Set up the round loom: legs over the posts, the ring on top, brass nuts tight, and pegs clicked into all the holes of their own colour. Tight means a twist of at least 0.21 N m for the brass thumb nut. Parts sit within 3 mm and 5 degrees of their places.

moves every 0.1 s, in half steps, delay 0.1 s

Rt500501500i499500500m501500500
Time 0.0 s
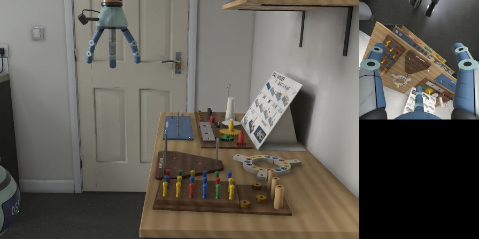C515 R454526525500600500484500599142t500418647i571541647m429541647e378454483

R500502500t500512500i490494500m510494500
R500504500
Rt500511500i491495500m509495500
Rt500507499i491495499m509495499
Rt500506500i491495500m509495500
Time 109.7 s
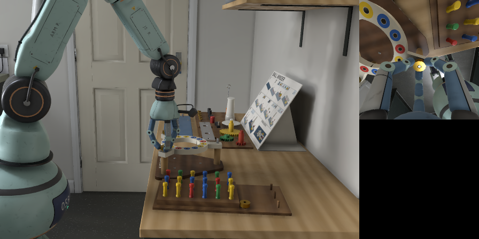C515 R491593532500600501433501426024t500480647i518510647m482509647e441464506

R500498500500398500500t500493500i506503500m495504500
R500500500500392500500t500495500i504503500
R500500500500394500500t500498500i501501500m497501500
R500500500500392500500
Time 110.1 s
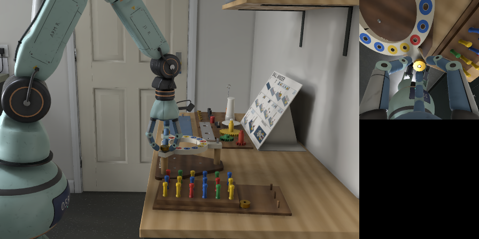C515 R491593532500600501503501400036t500474647i523513646m478513647e441464506

R500500500500392500500
R500500500500394500500
R500500500500392500500
R500500500500392500500
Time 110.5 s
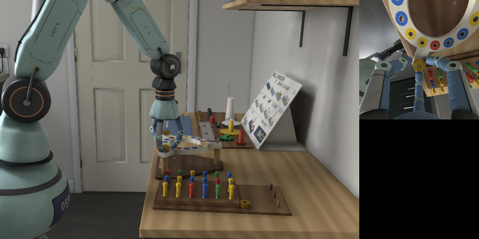C515 R491593532500600500575500434036t500474647i522513646m477513647e441464506

R500500500500392500500
R500500500500392500500
R500500500500392500500
R500500500500394500500
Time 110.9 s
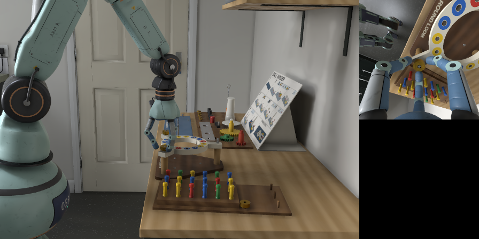C515 R491593532500600500600500500036t500474647i522513646m477513647e441464506

R500500500500392500500
R500500500500392500500
R500500500500392500500
R500500500500392500500
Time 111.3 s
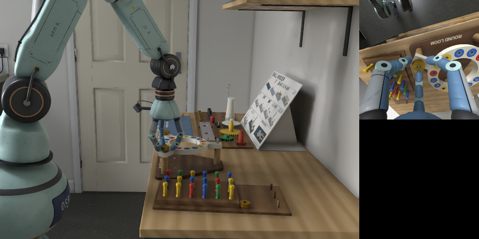C515 R491593532500600501562500579036t500474647i522513646m477513647e441464506

R500500500500392500500
R500500500500390500500
R500500500500392500500
R500500500500394500500
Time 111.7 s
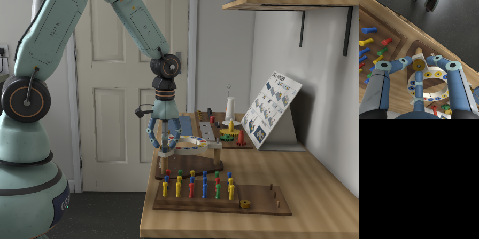C515 R491593532500600501484499599036t500474647i522513646m477513647e441464506

R500500500500392500500
R500500500499390498500
R500500500499392498500
R500500500500394500500
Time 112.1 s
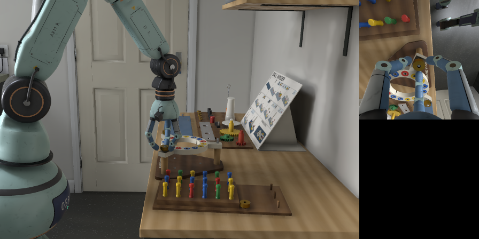C515 R491593532500600500417500555036t500474647i522513646m477513647e441464506

R500500500500396500500
R500500500500406500500
R500500500500422500500
R500500500500454500500
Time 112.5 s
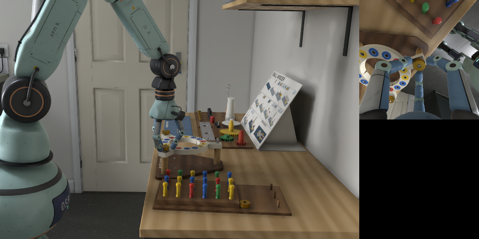C515 R491593532500600500401500485036t500474647i522513646m477513647e441464506

R500500500500484500500
hold
hold
R500502500t500506500i496498500m505497500
R500504500
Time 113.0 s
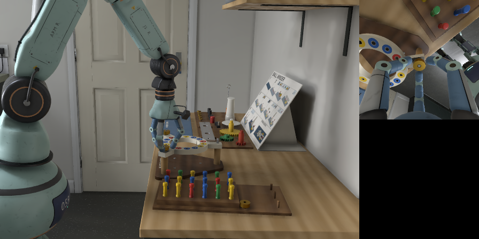C515 R491593532500600500404500472036t500474647i522513646m477513647e441464506

Rt500506500i496498500m505497500
Rt500506499i496498500m505497499
Rt500504500i496498500m505497500
R500500500500506500500t500501500i499500500m501499500
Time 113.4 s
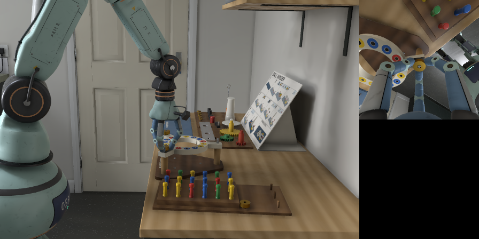C515 R491593532500600500404500472025t500481647i518511647m483510647e441464506

R500500500500532500500t500506498i494496497m507496497
R500502500500562500500t500511494i488493493m513492492
R500502500500586500500t500513493i486492492m515491491
R499500498500600500500t500510495i489494495m511492494
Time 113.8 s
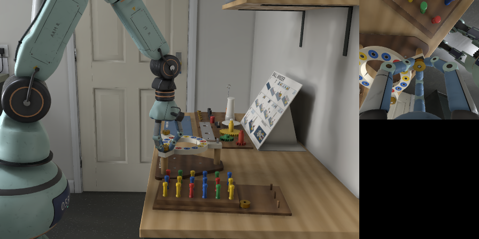C515 R491593532500600500400500504022t500482647i517510646m485510646e442464506

R499498498500606500500i489494495
R499498498500608500500t500512495i488493494m512491493
R499500498500608500500t500513494i486492493m514490492
R499500498500608500500t500514494i486491492m515489491
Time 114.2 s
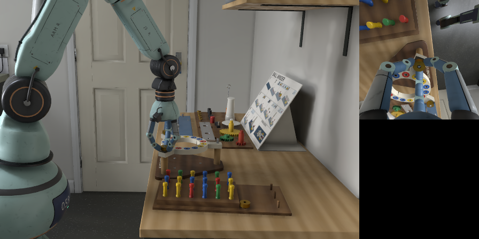C515 R492593532500600500434500575022t500481646i516510646m484510646e442464506

R499498498500606500500
R500498500501608502500
R498498501501608502500
R497498499500610500500
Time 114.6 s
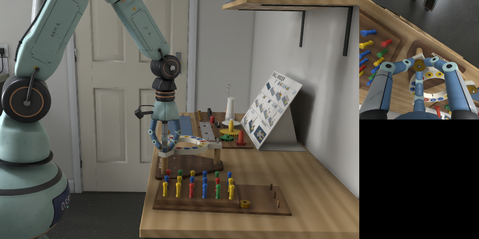C515 R492593532500600501509500600021t500482647i516510646m484509646e442464506

R497498499500608500500
R498498501500606500500
R498498501500608500500
R498498501500608500500
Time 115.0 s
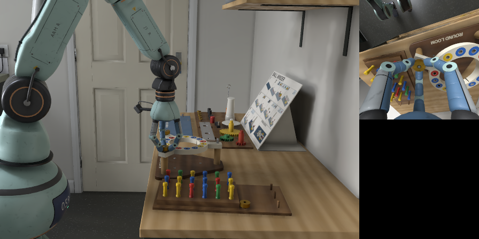C515 R492593532500600500579500562021t500482647i516510646m484509646e442464506

R498498501500608500500
R498498501500608500500
R498498501502608499500
R499498503502608499500
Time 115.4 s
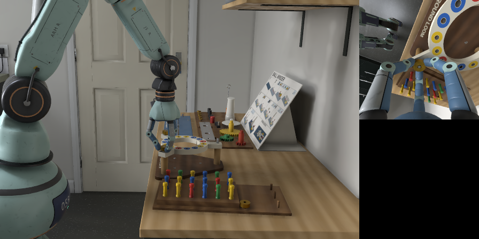C515 R491593532500600500599500485021t500482647i516510646m484510646e442464506

R499498503500608500500i487490493m514488491
R501498502500606500500
R501498502500608500500
R501498502500608500500
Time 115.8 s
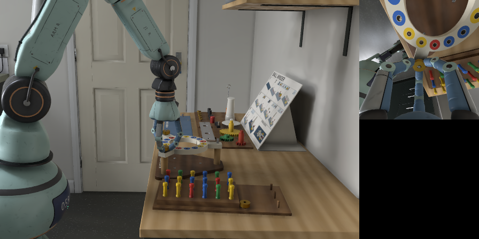C515 R491593532500600500557500418021t500482647i516510646m484509646e442464506

R501498502500608500500
R501498502502608499500
R501498502499608498500
R501498502500606500500
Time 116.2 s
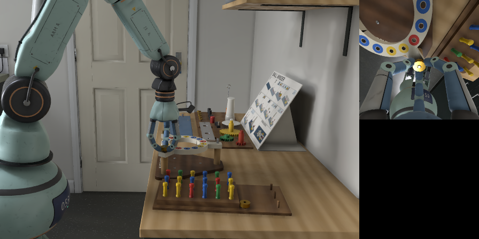C515 R491593532500600501478501402021t500482647i516510646m484509646e442464506

R501498502500594500500
R502498499500576500500
R502498499500544500500
hold
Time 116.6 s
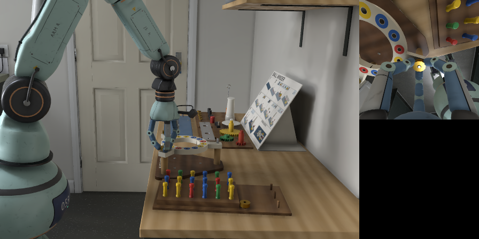C515 R491593532500600501425500434021t500482647i516510646m484509646e442464506

R500498500500502500500
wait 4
R502496499
Ri487490492m514487491
hold
hold
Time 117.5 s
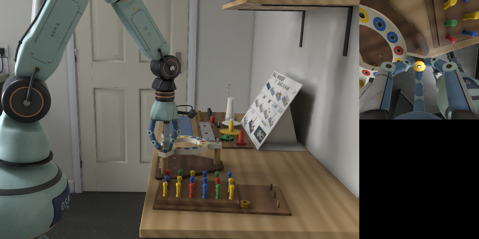C515 R491593532500600501423500436021t500482647i516510646m484509646e442464506

Rt500507497i493495497m507494496
R500494500499496498500t500501500i500500501m501500500
R500494500499468498500t500498500i502501500m498501500
R500496500500438500500t500496500i504502500m497502500
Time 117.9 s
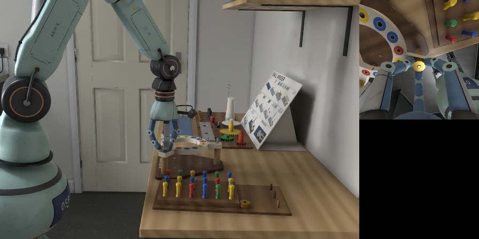C515 R491593532500600500424500435023t500481647i517510647m483509647e441464506

R500498500500414500500t500493499i506502499m495503499
R500500500500400500500i506502499
R500500500500394500500t500497500i502501500
R500500500500392500500
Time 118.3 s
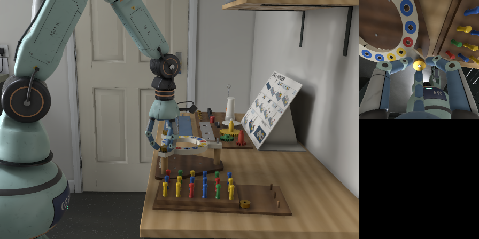C515 R491593532500600500474500403034t500475647i522513646m479512646e441464506

R500500500500392500500
R499500498500394500500
R499500498500392500500
R500500500498392501500
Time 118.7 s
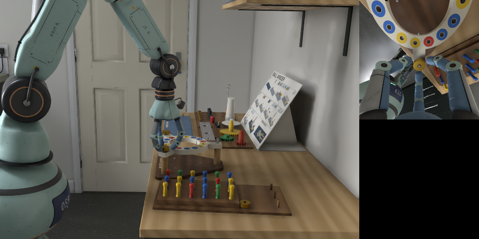C515 R491592532500600501552500415036t500474647i522513646m478512646e441464506

R500502500498392501500
R500502500500392500500
R500500500500390500500
R500498500500392500500
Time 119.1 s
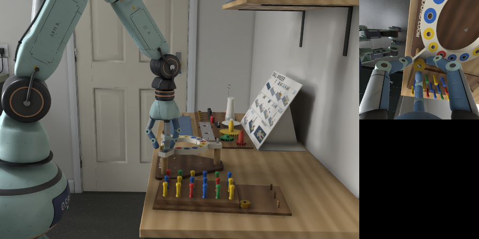C515 R491593532500600500598500480036t500474647i522513646m478512646e441464506

R500500500500394500500
R500500500500394500500
R500500500500394500500
R500500500500392500500
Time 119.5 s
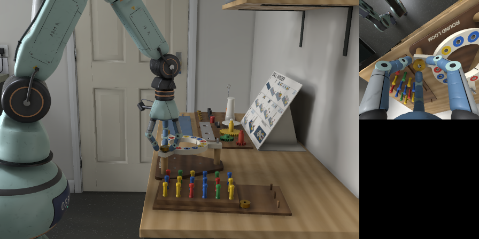C515 R491593532500600500582500557036t500474647i522513646m478512646e441464506

R500500500500392500500
R500500500500392500500
R500500500500390500500
R500500500500392500500
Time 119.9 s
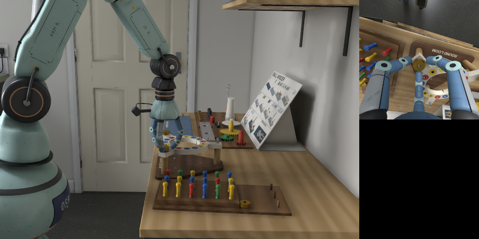C515 R491593532500600501515499599036t500474647i522513646m478512646e441464506

R500500500499394498500
R500500500499392498500
R500500500500392500500
R500500500500394500500
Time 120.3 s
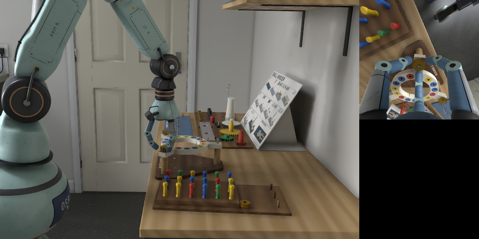C515 R491593532500600501438500578036t500474647i522513646m478512646e441464506

R500500500500394500500
R500500500500394500500
R500500500500406500500
R500500500500422500500
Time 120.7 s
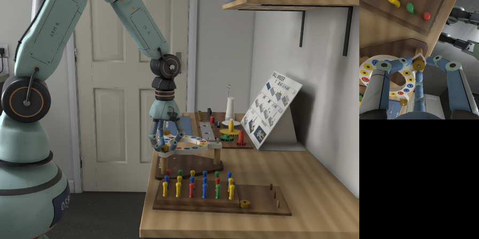C515 R491593532500600501400500510036t500474647i522513646m478512646e441464506

R500500500500454500500
hold
hold
hold
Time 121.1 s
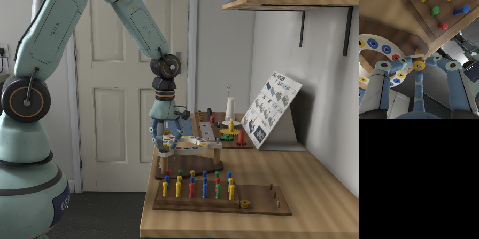C515 R491593532500600501404500472036t500474647i522513646m478512646e441464506

hold
hold
R501502502
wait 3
R499502498t500506499i496498500m504498500
R500504500
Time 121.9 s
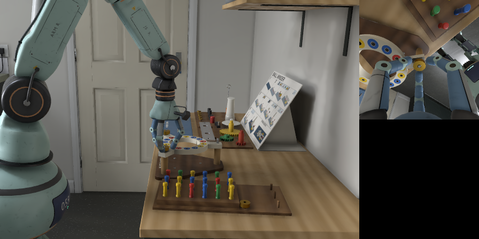C515 R491593532500600501404500473036t500474647i522513646m478512646e442464506

Rt500506500i496497500
R500500500t500504500i496497500m504498500
Rt500499500i496497500m504498500
R499500498500506500500i499500500
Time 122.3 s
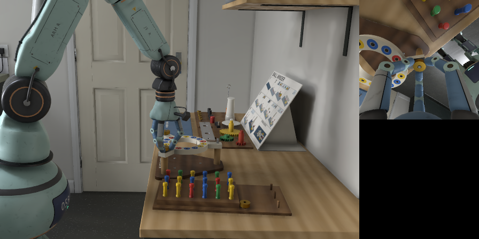C515 R492593532500600501404500473026t500480647i518511647m481510646e442464506

R500500500500532500500t500501499i499499499m500501500
R500500500500562500500t500507498i493496497m506497497
R500500500500584500500t500511496i487493494m511494494
R500500500500600500500t500509497i488495495m509494495
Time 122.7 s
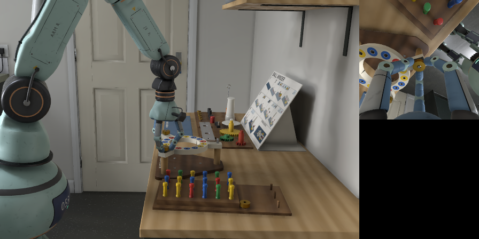C515 R491593532500600501400500496024t500480646i518509647m483511646e442464506

R501500502500608500500t500509496i487494494m510493494
R501500502500608500500t500510496i486494493m512491494
R500500500500608500500t500511495i484493492m513491493
R500500500500608500500t500512495i483492491m514490492
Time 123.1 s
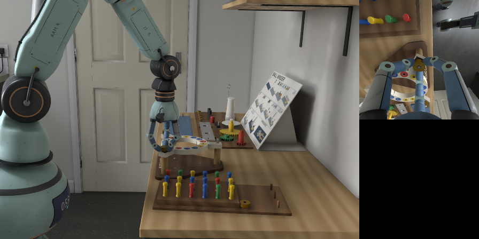C515 R491593532500600501427500568022t500481646i517509646m484510646e442464506

R501500502500608500500
R501500502500608500500
R500500500500608500500
R500500500500608500500
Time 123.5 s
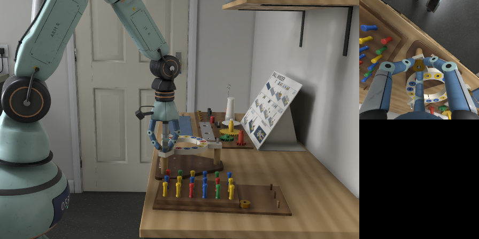C515 R491594532500600500499500600021t500482646i517509646m484510646e442464506

R500498500501608502500
R500498500501608502500
R500500500500606500500
R500500500500606500500
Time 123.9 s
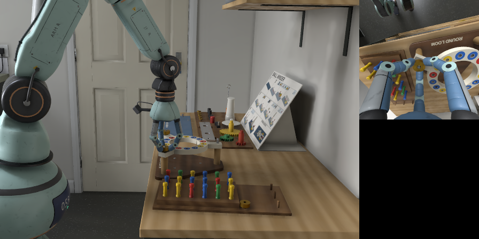C515 R491594532500600500573500568021t500482646i517509646m484510646e442464506

R500498500500610500500
R500498500500610500500
R500498500500606500500
R499498498500606500500
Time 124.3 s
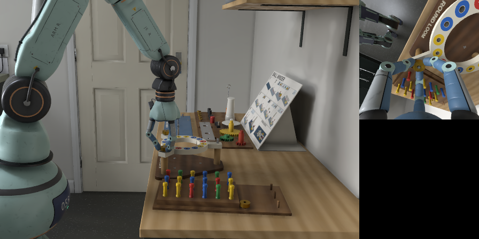C515 R492594532500600500600500493021t500482646i517509646m484510646e442464506

R499498498500608500500
R500498500500608500500
R498498501500608500500
R497498499500608500500
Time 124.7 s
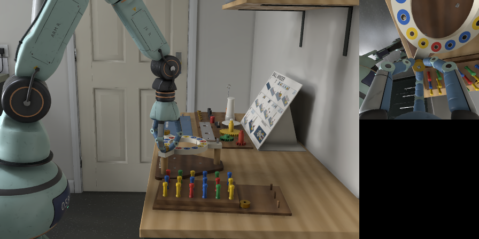C515 R492594532500600500564501423021t500482646i517509646m484510646e442464506

R497498499500608500500
R498498501500608500500
R498498501500608500500t500512494i482493491m513489492
R498498501500606500500
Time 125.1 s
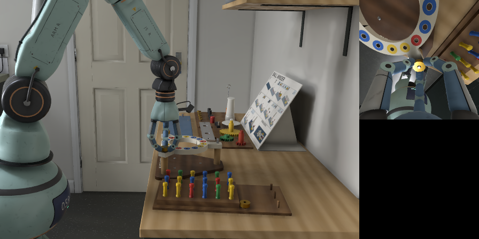C515 R492594532500600501488501401021t500482646i517509646m485511646e442464506

R498498501500594500500
R498498501500576500500
R498498501500544500500
R498498501500516500500
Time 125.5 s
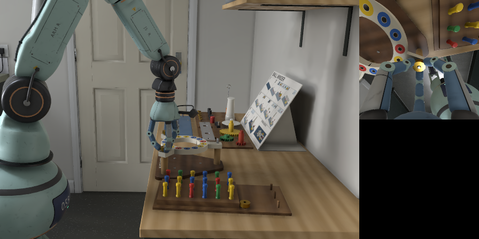C515 R492594532500600501427501432021t500482646i516509646m484510646e442464506

hold
hold
Rt500506497i491496496m507495496
R498496501500494500500t500501500i499500500m501500500
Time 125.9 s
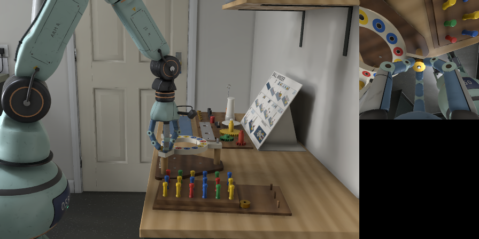C515 R492594532500600501422501437021t500482646i516509646m484510646e442464506

R498496501500468500500t500498500i502501500m498501500
R498498501500436500500t500496500i503502500m496502500
R498498501500412500500t500496499i504502499
R500500500500400500500
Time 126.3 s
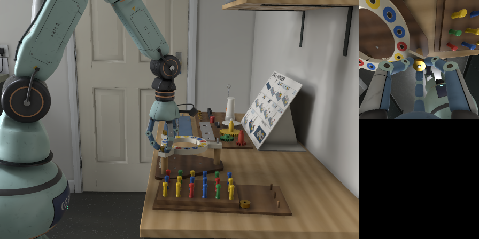C515 R491593532500600501446501416028t500478646i519511647m482511646e442464506

R500500500500392500500t500498500m498501500
R500500500500392500500m498501500
R500500500500394500500t500498501
R500500500500392500500
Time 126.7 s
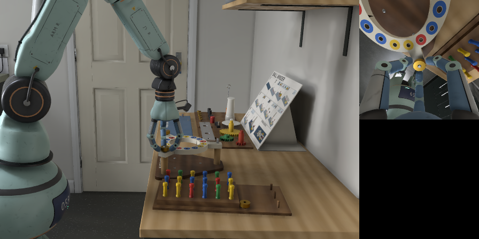C515 R491593532500600501524501403033t500476646i522512646m479513646e441464506

R500500500500392500500
R500500500500392500500
R500500500500392500500
R500500500500392500500
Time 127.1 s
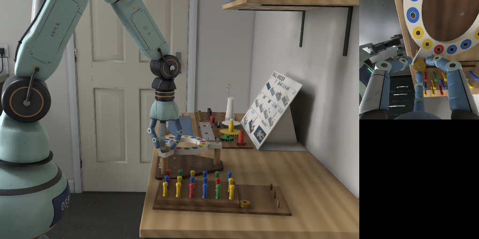C515 R491593532500600500587500451035t500475647i522512646m478513646e442464506

R500500500500392500500
R502500499500394500500
R502500499500394500500
R500500500500392500500
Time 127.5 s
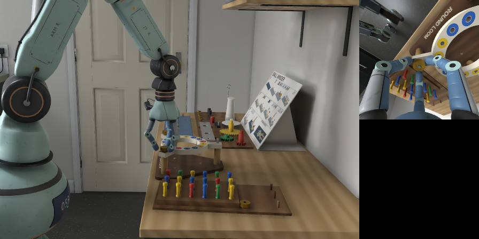C515 R491593532500600500595500530035t500475647i522512646m478513646e442464506

R500500500500392500500
R500500500500392500500
R500500500500392500500
R500500500500392500500
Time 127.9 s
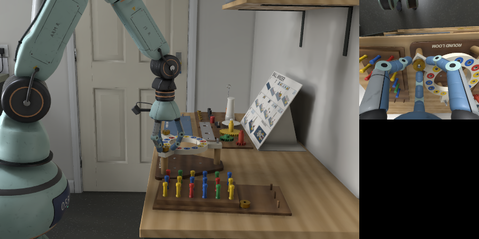C515 R491593532500600501543500590035t500475647i522512646m478513646e442464506

R500500500500394500500
R500500500500394500500
R500500500500390500500
R500500500499392498500
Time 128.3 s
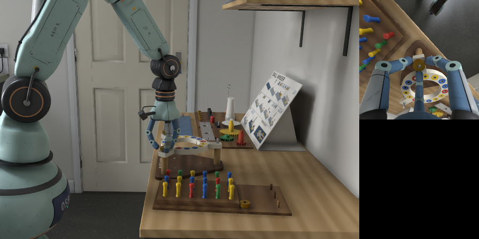C515 R491593532500600501464499593035t500475647i522512646m478513646e442464506

R500500500499392498500
R498500501500392500500
R500500500500392500500
R500500500500396500500
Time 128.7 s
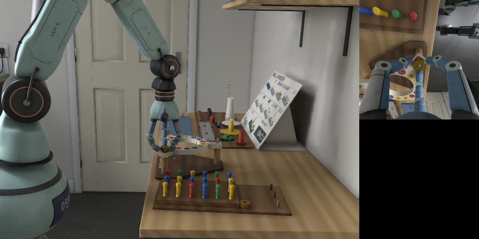C515 R491593532500600500407500537035t500475647i522512646m478513646e442464506

R500500500500408500500
R500500500500424500500
R500500500500454500500
hold
